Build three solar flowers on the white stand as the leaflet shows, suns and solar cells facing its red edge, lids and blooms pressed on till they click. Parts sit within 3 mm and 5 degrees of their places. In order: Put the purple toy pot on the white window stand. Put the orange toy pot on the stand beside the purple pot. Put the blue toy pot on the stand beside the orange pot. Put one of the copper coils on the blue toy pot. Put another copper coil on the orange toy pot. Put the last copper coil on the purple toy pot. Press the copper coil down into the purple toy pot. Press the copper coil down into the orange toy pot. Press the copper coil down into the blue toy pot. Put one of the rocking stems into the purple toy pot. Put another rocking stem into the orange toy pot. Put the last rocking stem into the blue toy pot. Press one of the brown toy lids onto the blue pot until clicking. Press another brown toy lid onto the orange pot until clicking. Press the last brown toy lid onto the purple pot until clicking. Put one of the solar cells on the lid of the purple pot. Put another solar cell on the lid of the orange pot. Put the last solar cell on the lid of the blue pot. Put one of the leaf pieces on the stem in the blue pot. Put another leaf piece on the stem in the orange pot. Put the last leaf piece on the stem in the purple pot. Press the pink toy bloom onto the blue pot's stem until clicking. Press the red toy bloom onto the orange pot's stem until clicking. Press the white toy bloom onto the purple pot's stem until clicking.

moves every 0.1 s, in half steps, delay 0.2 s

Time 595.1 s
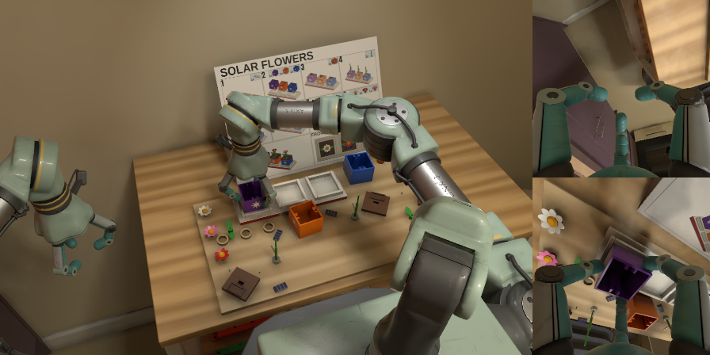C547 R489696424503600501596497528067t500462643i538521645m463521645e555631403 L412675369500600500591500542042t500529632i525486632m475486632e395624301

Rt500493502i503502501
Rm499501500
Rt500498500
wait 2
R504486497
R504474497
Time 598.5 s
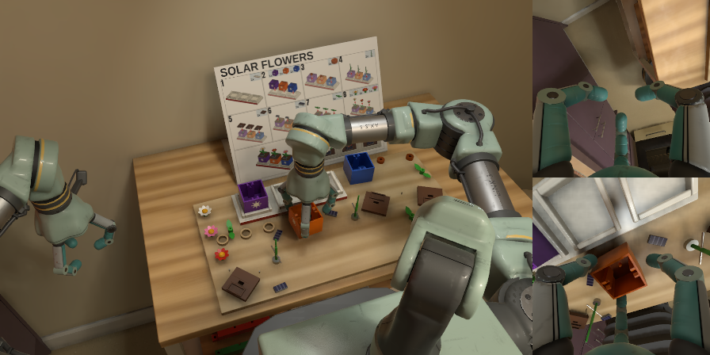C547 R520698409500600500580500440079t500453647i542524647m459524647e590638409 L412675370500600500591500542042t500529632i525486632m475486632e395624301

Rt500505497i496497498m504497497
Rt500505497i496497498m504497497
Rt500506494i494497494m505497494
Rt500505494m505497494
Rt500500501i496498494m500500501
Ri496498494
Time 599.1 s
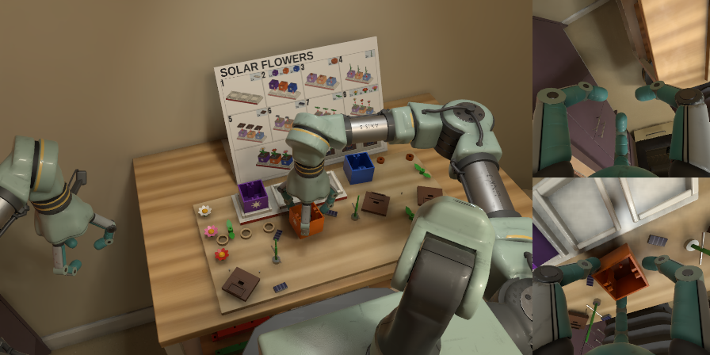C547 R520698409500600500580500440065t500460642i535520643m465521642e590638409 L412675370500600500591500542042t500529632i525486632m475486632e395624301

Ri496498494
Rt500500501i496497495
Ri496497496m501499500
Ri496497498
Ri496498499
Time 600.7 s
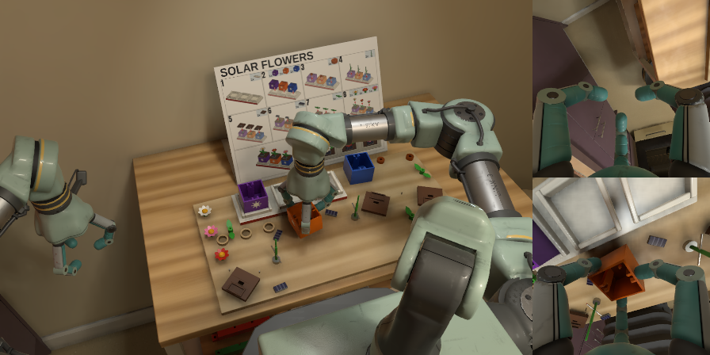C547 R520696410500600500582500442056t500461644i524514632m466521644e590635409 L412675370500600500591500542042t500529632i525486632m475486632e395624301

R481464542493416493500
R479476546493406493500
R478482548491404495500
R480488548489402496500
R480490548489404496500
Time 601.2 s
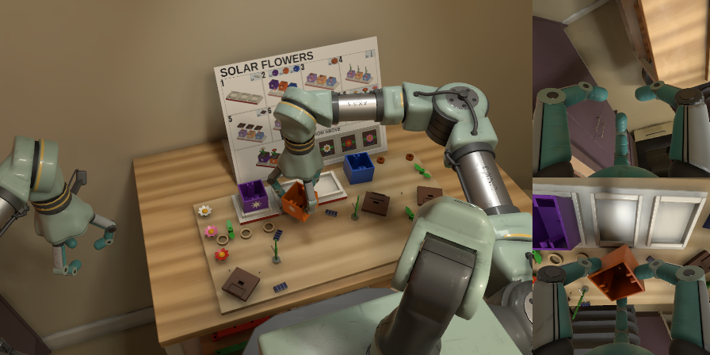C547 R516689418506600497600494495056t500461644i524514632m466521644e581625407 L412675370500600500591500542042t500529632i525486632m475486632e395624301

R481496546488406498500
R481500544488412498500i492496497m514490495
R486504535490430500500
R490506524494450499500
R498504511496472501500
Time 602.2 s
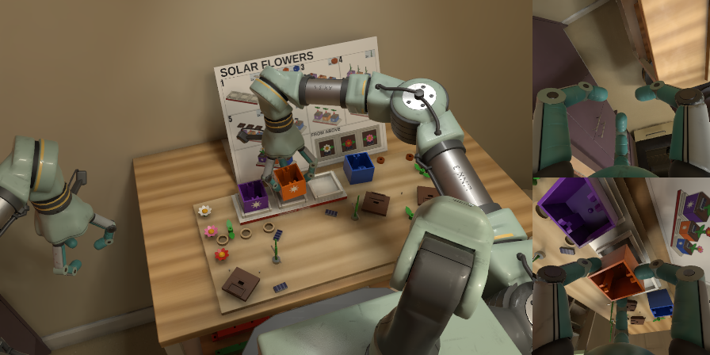C547 R510689431513599493568496573056t500461644i524514632m466520644e567623404 L412675370500600500591500542042t500529632i525486632m475486632e395624301

hold
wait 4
R498502502491502497500
R495508507487506494500
R495514507485506494500
R497514505t500512496i493496498m514489495
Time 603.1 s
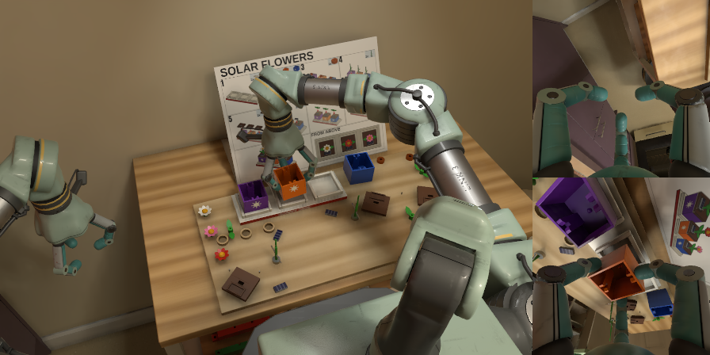C547 R510689432514599491568497573056t500461644i524514632m466520644e566623404 L412675369500600500591500542042t500529632i525486632m475486632e395624301

R498508502496502499500
R498504500
R498500500
R498500500
R502502500503500506500
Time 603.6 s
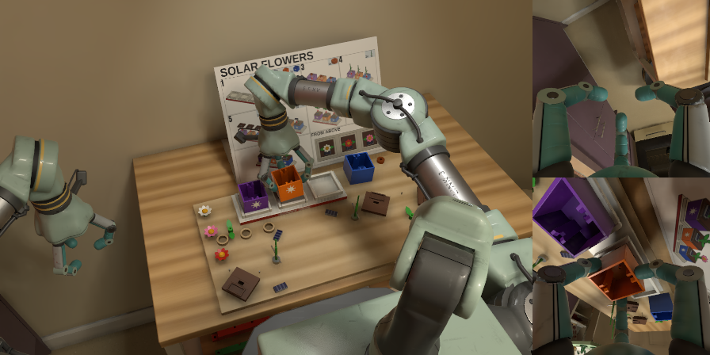C547 R509692433516598485570499571056t500461644i524514632m466520644e559626403 L412675370500600500591500542042t500529632i525486632m475486632e395624301

R506504497506500511500
R510508496509500517500
R511510494509500519500
R509512494509500517500
R507512495506500513500e538522512
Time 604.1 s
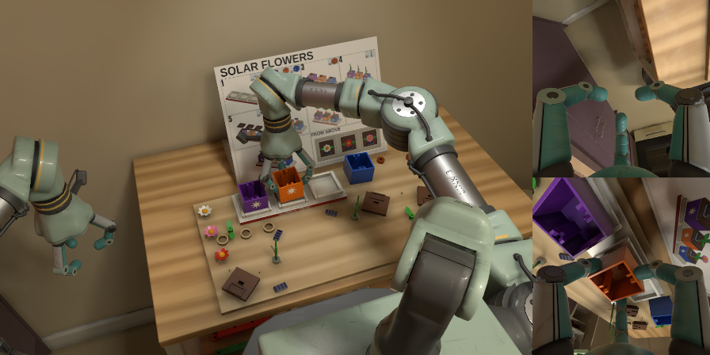C547 R509693433510599488570501571055t500461644i523514632m465520644e563627404 L412675370500600500591500542042t500529632i525486632m475486632e395624302

R505508495
hold
hold
hold
R502494498
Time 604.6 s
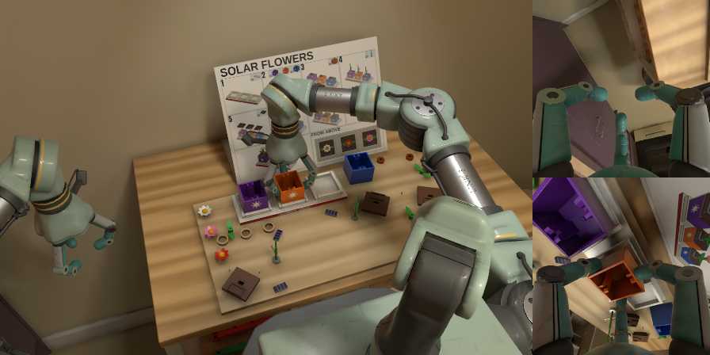C547 R510695432503600492570504571055t500461644i523514632m465520644e572629407 L412675370500600500591500542042t500529632i525486632m475486632e395624301

R502490498
R502484500
R502480500497500496500
R500478500494500489500
R498478500489500482500
R498482500489500482500
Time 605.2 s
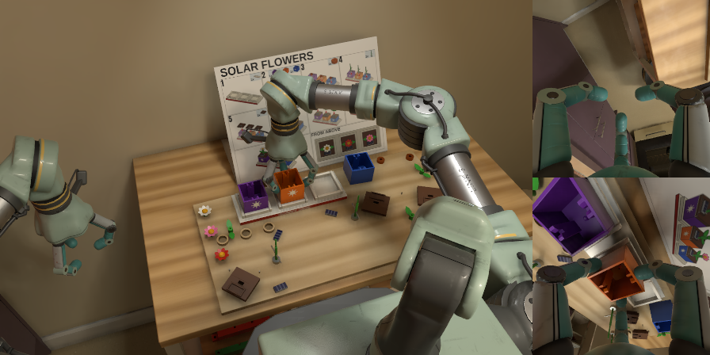C547 R510693433504599491570503571055t500461644i524514632m465520644e571628407 L412675370500600500591500542042t500529632i525486632m475486632e395624301

R498486500489500484500
R502490500
hold
hold
hold
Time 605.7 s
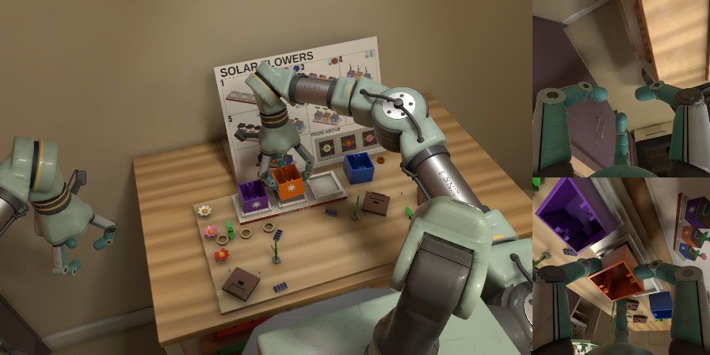C547 R509690433516597484570501571055t500461644i524514632m465520644e559626403 L412675370500600500591500542042t500529632i525486632m475486632e395624301

hold
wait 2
R504504497500500498500
R506510497
R506512497
R504510497
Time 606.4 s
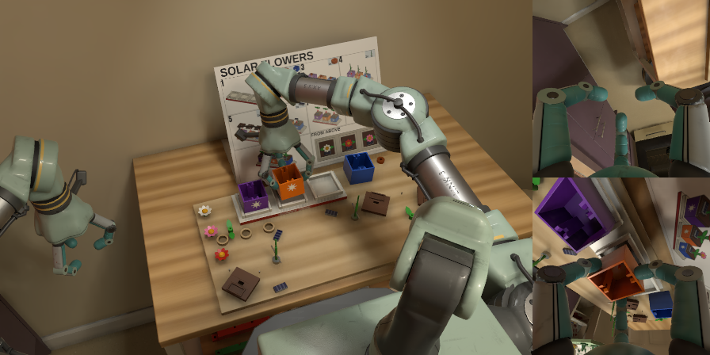C547 R509691433516597483570500571055t500461644i524514632m465520644e558626403 L412675370500600500591500542042t500529632i525486632m475486632e395624301

R502504498
R498500500
R498498500
R498498500500500502500i495496498m516490495
R506502497503500508500
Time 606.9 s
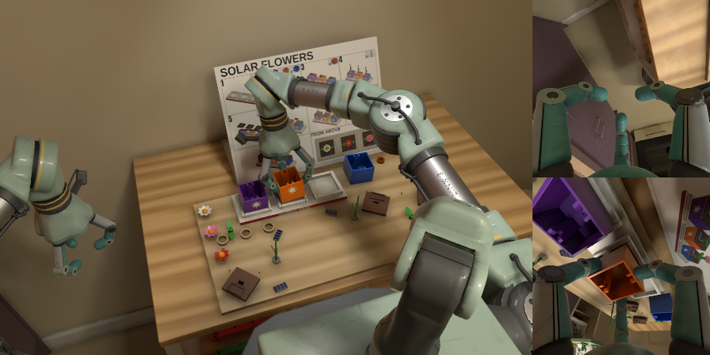C547 R509693433517597483570500571055t500461644i524514632m465520644e557628403 L412675370500600500591500542042t500529632i525486632m475486632e395624301

R509504494506500513500
R513508494509500517500
R511510494509500517500
R511510494507502515500
R507510495506500511500
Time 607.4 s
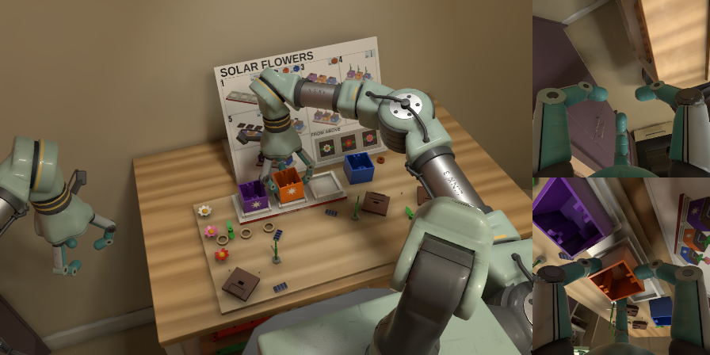C547 R510694433510599487570502571055t500461644i524514633m466521644e566628406 L412675370500600500591500542042t500529632i525486632m475486632e395624302

hold
R503502495
R504498497
hold
hold
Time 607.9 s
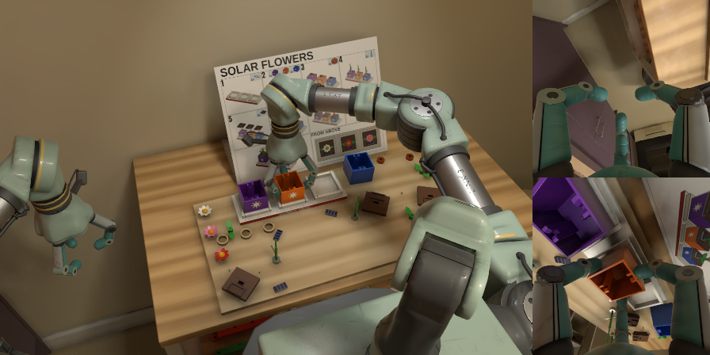C547 R510696432504599490570504571055t500461644i524514633m466521644e571629407 L412675370500600500591500542042t500529632i525486632m475486632e395624301

Rt500506499i496498499m507494498
Rt500501500i499500500m501500500
Rt500499501i501501500m499501502
Rt500498503i503501500m498501503
Rt500497504i504502501m497501503
Rt500493504i511506511m493503501
Rt500492501i514509513m492504500
Rt500496499i512508511m495502500
Rm499499500
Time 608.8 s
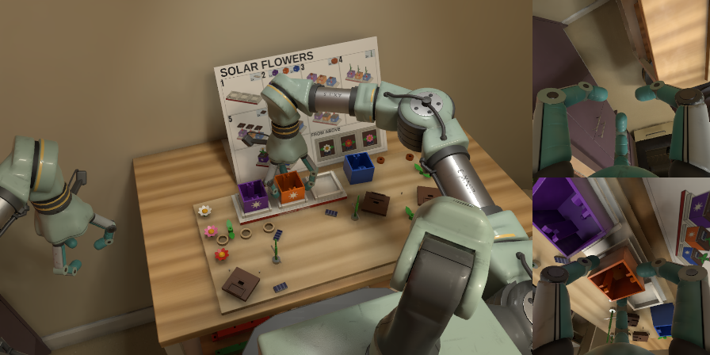C547 R510696432504599490570504571066t500456648i530516636m462523647e571629407 L412675370500600500591500542042t500529632i525486632m475486632e395624301

hold
hold
hold
R504486497
R504474499
R508452501500502500500
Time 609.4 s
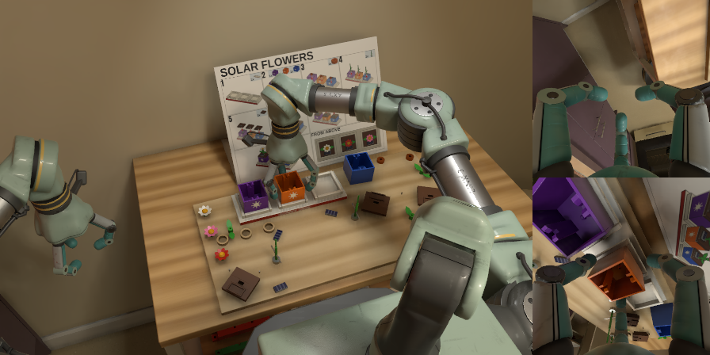C547 R510696432504599490570504571081t500452647i542524647m458524647e571629407 L412675370500600500591500542042t500529632i525486632m475486632e395624301

R517438503500506500500t500501500i499499500m501500500
R540434511502516500500t500505499i494497499m506497499
R567444523506524501500t500501500i499499500m501500500
R597464536508536501500
R617484545508542501500t500498500
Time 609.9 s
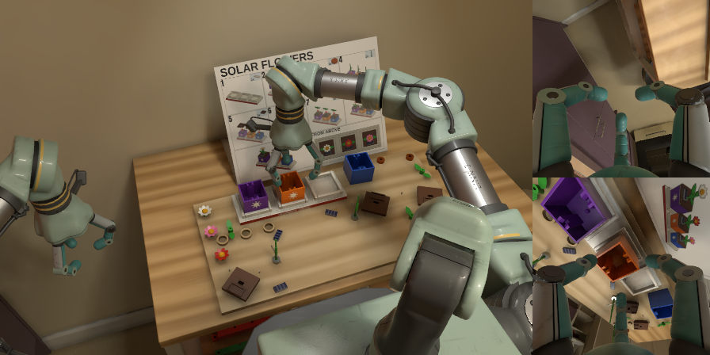C547 R515684434503600491575503566074t500455647i539522646m461522646e576622406 L412675369500600500591500542042t500529632i525486632m475486632e395624301

R628500549508548501500
R628508547508548501500
R623512546508546501500
R615512543508542501500
R593512533506534501500
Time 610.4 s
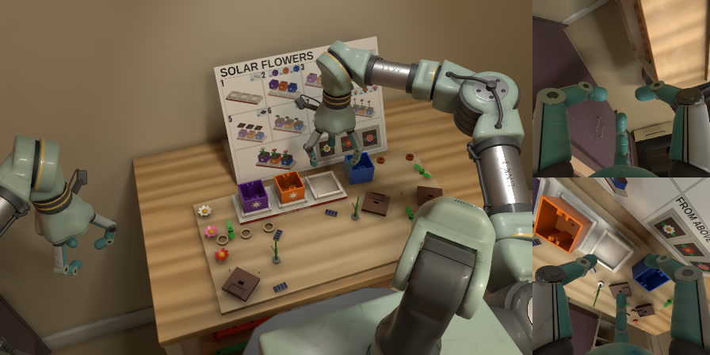C547 R541684445501600497593500537078t500453647i540523647m459524647e599622406 L412675370500600500591500542042t500529632i525486632m475486632e395624301

R569510523504524499500
R538504512502514500500
hold
R504498499
hold
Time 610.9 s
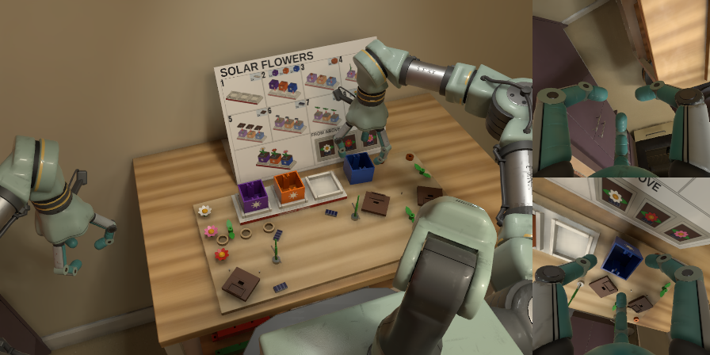C547 R555686450500600500598500521078t500453647i540523647m459524647e609623404 L412675370500600500591500542042t500529632i525486632m475486632e395624301

hold
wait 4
R500498498
hold
hold
hold
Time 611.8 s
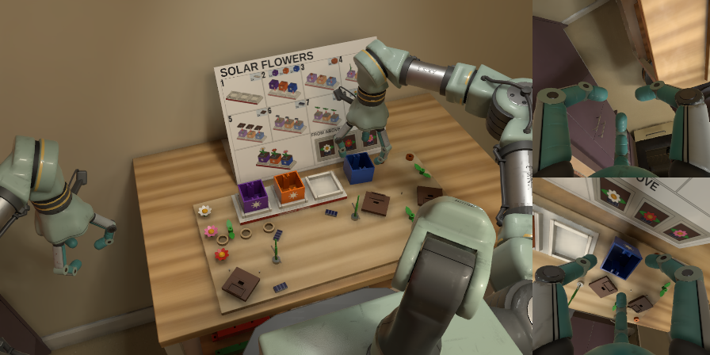C547 R555686450500600500598500520078t500453647i540523647m459524647e609624404 L412675370500600500591500542042t500529632i525486632m475486632e395624301

R502514498
R502530498
R502552498
R502558500
R502550498
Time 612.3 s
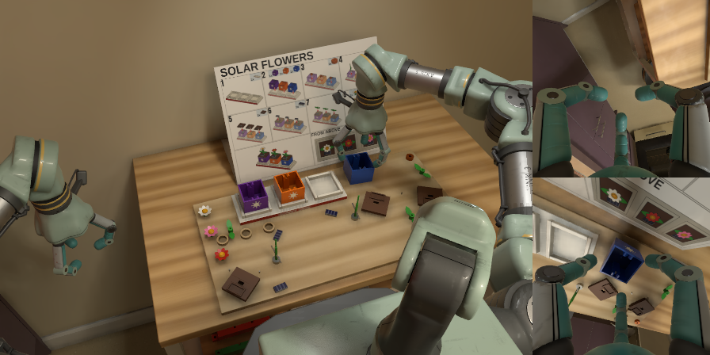C547 R555690450500600500598500520078t500453647i540523647m459524647e609626405 L412675370500600500591500542042t500529632i525486632m475486632e395624301

R502532498
hold
R502504498
hold
Rt500504499i496498498m504498499
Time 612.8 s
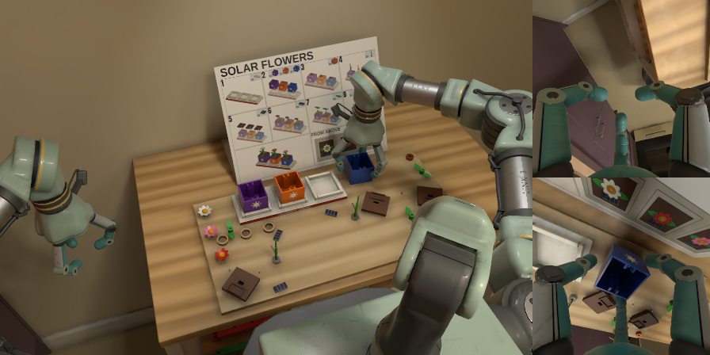C547 R555698450500600500598500520078t500453647i540523647m459524647e609630405 L412675370500600500591500542042t500529632i525486632m475486632e395624301

Rt500505498i496498497m504497498
Rt500505497i496498497m504497497
Rt500506494i495497494m505497494
Rt500505494i495497494m504498494
Rt500505494i500500501m500501500
Rt500504495i501501503m500501503
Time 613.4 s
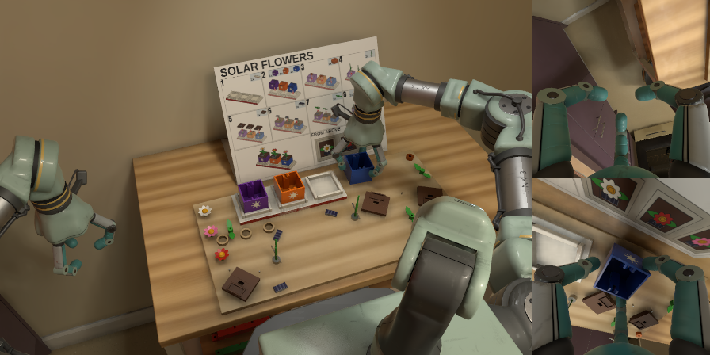C547 R555698450500600500598500520067t500459643i536520643m464520643e609631405 L412675370500600500591500542042t500529632i525486632m475486632e395624301

Rt500503501i494497499m507497499
Rt500504502i487493494m513493495
Rt500508501i482491492m518490492
Rt500510498
R502498498i484494495m516493495
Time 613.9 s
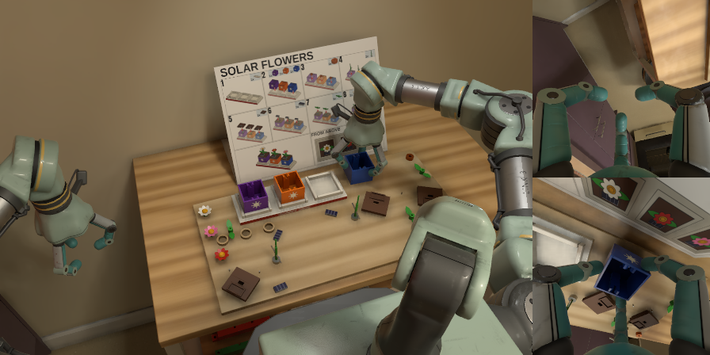C547 R555698450500600500598500520061t500464639i535518641m465519642e609631405 L412675370500600500591500542042t500529632i525486632m475486632e395624301

Rt500510497
hold
Ri485493495
hold
R502496498502502500500
R502488498502506502500
R499478496502514502500t500510496
R493466493500536502500
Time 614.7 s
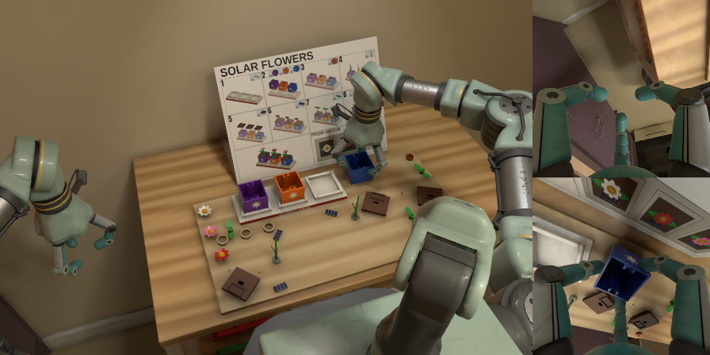C547 R555698450500600500598500519059t500465640i534518640m466518641e609630405 L412675370500600500591500542042t500529632i525486632m475486632e395624301

R486458488500558502500
R479462485501582504500e492498501
R477470482501598506500e494508503
R477482482499608506500
R477484482499610506500
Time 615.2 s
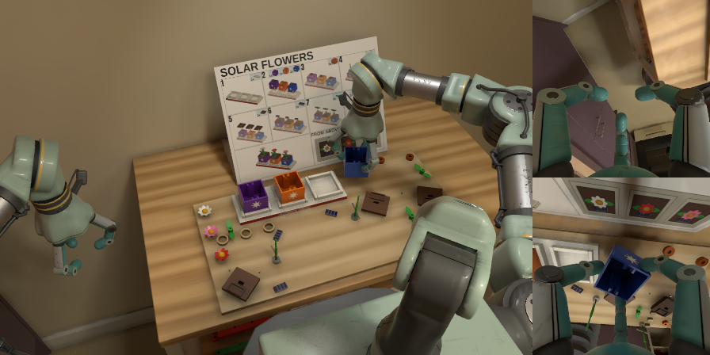C547 R551691448498600501597502475059t500465640i534518640m466519641e609629405 L412675370500600500591500542042t500529632i525486632m475486632e395624301

R477488482497610507500
R476490480497610507500
R474492480497610509500
R474492480497612509500t500510496i485494496m515493496
R475494482495612509500
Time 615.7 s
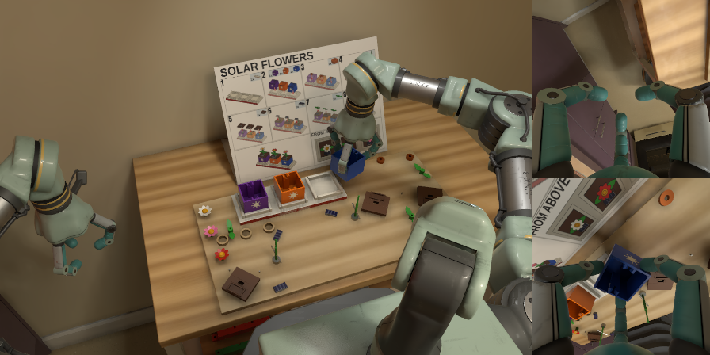C547 R546689445495600503553505416059t500466640i534518640m466519641e609631405 L412675370500600500591500542042t500529632i525486632m475486632e395625301

R477494482493610509500
R477496482493610509500
R476498480493610509500
R474498480491610510500
R474500480492610512500
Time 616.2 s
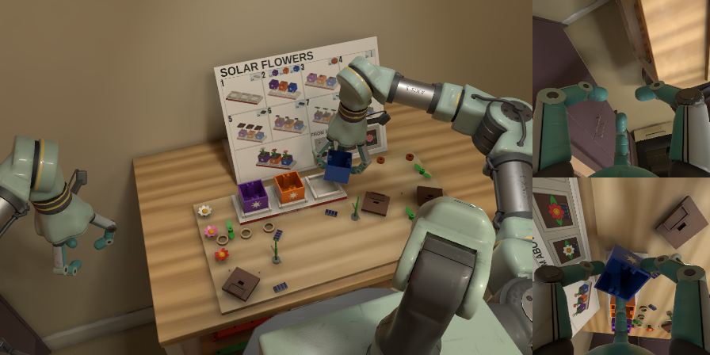C547 R540688441491599505473502404059t500466639i534519641m465519642e608635406 L412675370500600500591500542042t500529632i525486632m475486632e395624301

R477500482490606512500i486492496
R479504483490600512500
R484504487491580510500
R488506490495558505500e486528502 Le501500508
R495502493496532503500
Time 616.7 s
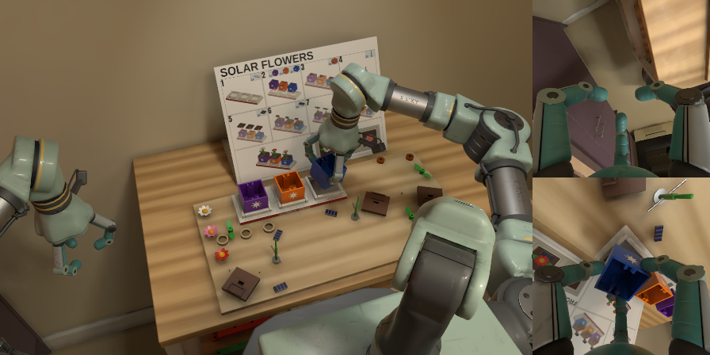C547 R534689438487599507410491457059t500466639i534518641m466519642e606642407 L412675370500600500591500542042t500529632i525486632m475486632e395624301

hold
hold
hold
hold
hold
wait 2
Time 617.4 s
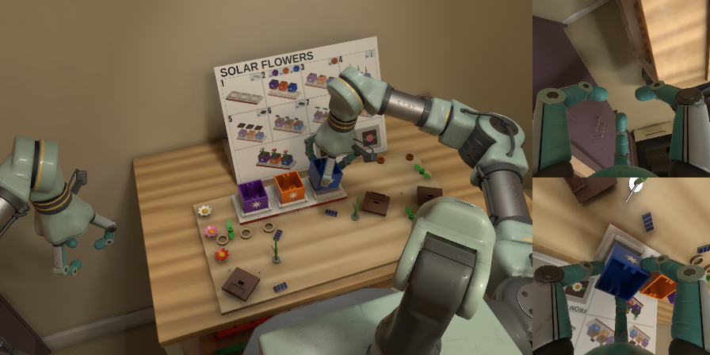C547 R533689437487599507405490470059t500466639i534518641m466519642e605644407 L412675370500600500591500542042t500529632i525486632m475486632e395625301

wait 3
R502504500502504498500
R502508500503508495500
R502512500
R504510497
R506506497
R510502496
R510498496
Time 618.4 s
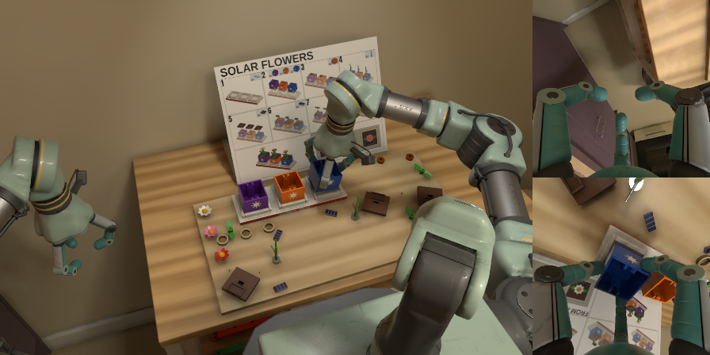C547 R533692437490599509404492473059t500466639i534518641m466519642e604645407 L412675370500600500591500542042t500529632i525486632m475486632e395625301

R508498497500500498500
R500500498497500492500
R496504501491500485500
R494508503491500483500
R494510503491500483500
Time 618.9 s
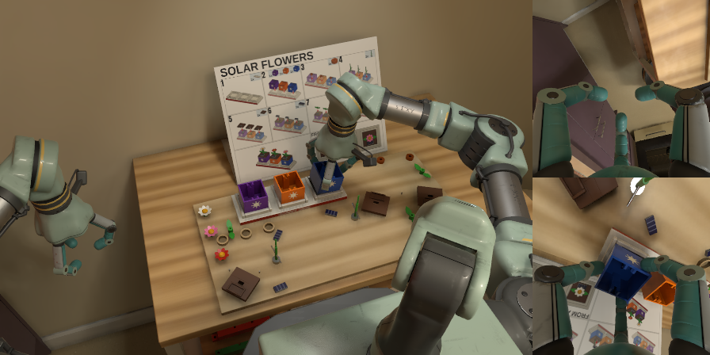C547 R534692437491599508404493473059t500466639i534518641m466520642e605645407 L412675370500600500591500542042t500529632i525486632m475486632e395625301

R496512503494502487500
R496510501496502490500i485493496
hold
hold
R502498500
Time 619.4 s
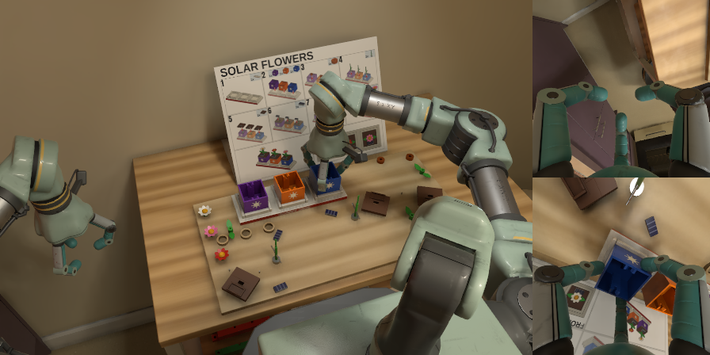C547 R532695437502600502404503474059t500466639i534518641m466520642e596642409 L412675370500600500591500542042t500529632i525486632m475486632e395625301

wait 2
Rt500507498i488495497m511493497
Rt500502499i496498499m504498499
Rt500499501i501500501m499500501
Rt500498503i502501503m498501503
Rt500498505i502502505m497502505
Rt500497505i503502504m497502504
Rt500491504i505504503m496503502
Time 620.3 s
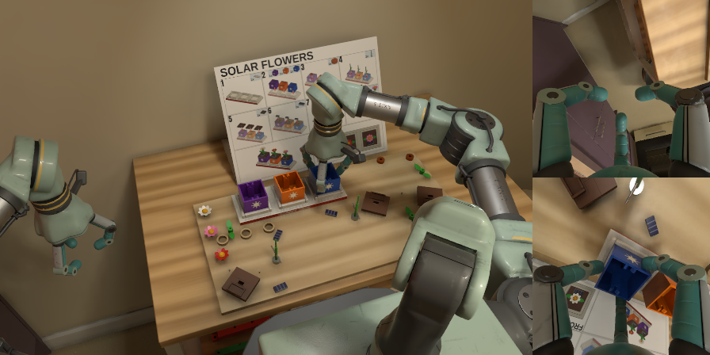C547 R532695438503600502404503474063t500465641i537519642m464520643e596642409 L412675370500600500591500542042t500529632i525486632m475486632e395625301

Rt500491502i503503501
R504498497t500492501
hold
hold
Rt500499500
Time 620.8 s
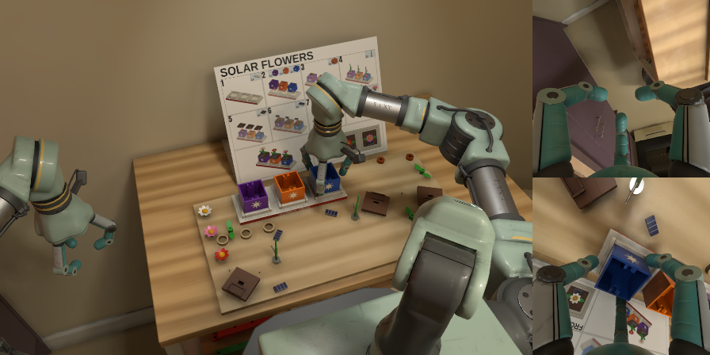C547 R532695438503600502404503474077t500455646i541523647m459523646e596642409 L412675370500600500591500542042t500529632i525486632m475486632e395625301

hold
Rt500499500
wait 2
R502488498
R504476499500498500500
R509458503500492500500
R519446507498480500500t500504500i496498499m504498499
R539450518498458500500t500510493i489494490m510494490
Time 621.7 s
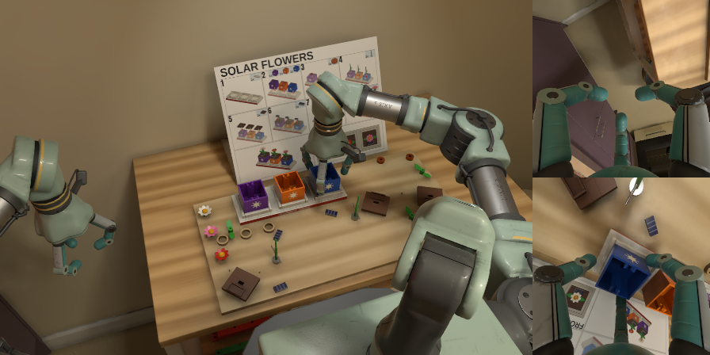C547 R532694438503600502404503474079t500452646i541523647m459523646e596642409 L412675370500600500591500542042t500529632i525486632m475486632e395625301

R559462526498436500500t500512490i489494489m510494489
R575482538498418500500t500512488i489494488m511494488
R586496542498408500500t500511492i491495494m510495494
R591508545498402500500i491495497m509495497
R591514544498398500500i497499499m502499499
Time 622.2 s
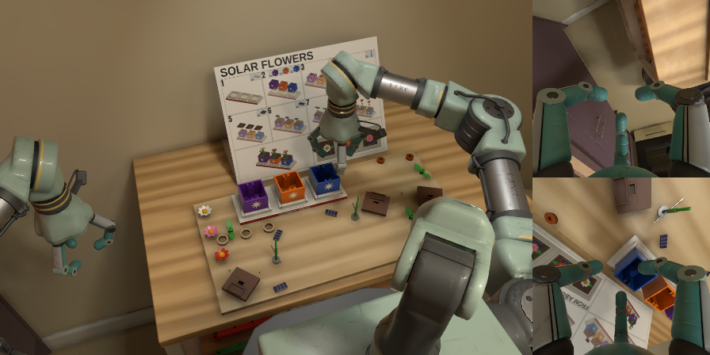C547 R541685442502600501418503443053t500465637i529517636m470517636e602634407 L412675369500600500591500542042t500529632i525486632m475486632e395625301

R591516545498398500500t500503499i497498499m503498499
R589516544498398500500t500503500
R591518545498398500500t500494503i497498499
R591520545498398500500t500501498i493496497m507496497
R591522545500398500500t500503498i498499499m502499499
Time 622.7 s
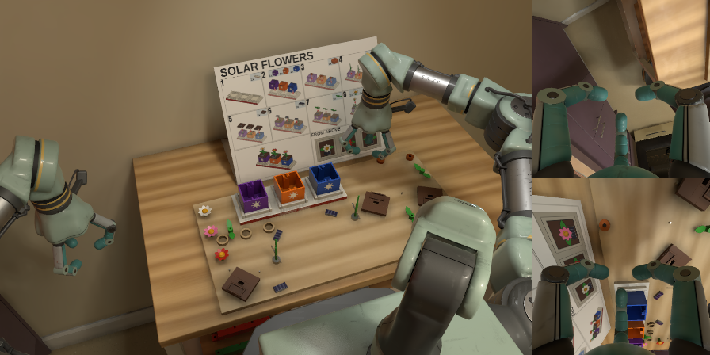C547 R560688452501600501479501402035t500474632i522512633m478513633e613632405 L412675370500600500591500542042t500529632i525486632m475486632e395625301

R589524544500400500500t500509496i496498497m505497497
R586526542500402500500t500503501i503502502m498501502
R580528539500408500500
R566524531500426500500i503502502m497502502
R546518523500448502500
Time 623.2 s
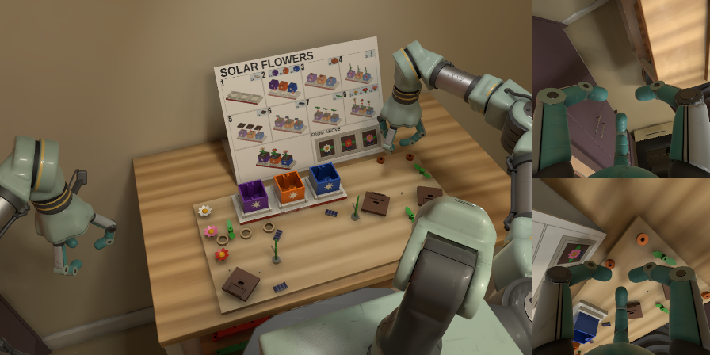C547 R581695463501600500558500418027t500477632i518510631m482510631e619633403 L412675370500600500591500542042t500529632i525486632m475486632e395625301

R526510510500470500500
hold
hold
hold
hold
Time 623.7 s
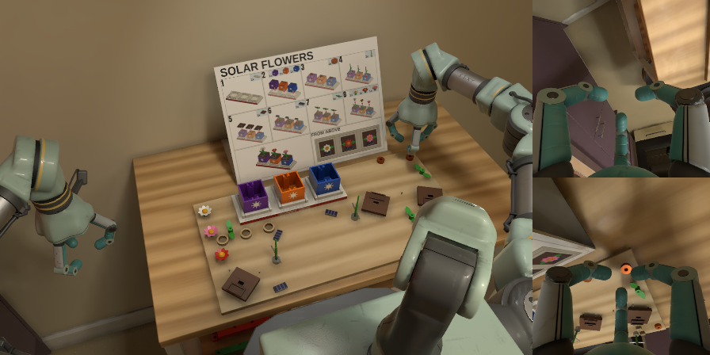C547 R589698467500600500580500440031t500476633i520512633m480512632e619634403 L412675370500600500591500542042t500529632i525486632m475486632e395625301

hold
hold
R499512496
R499528496500502502500
R501548496
R501552496
